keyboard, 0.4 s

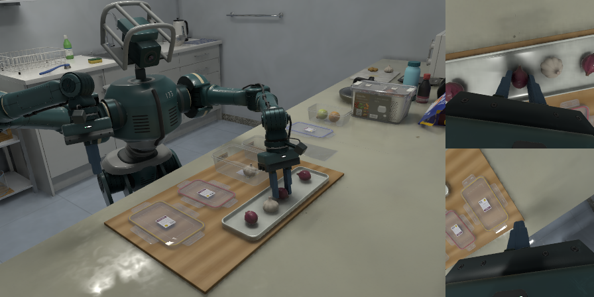R -327 398 793, 14 95 -27, -88 0 -47, 0. L 150 534 885, 9 97 -22, -90 -1 -44, 32. Base. Camera 569, -1 41 91, 100 4 0

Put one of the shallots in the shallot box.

L> r50 w3 x3
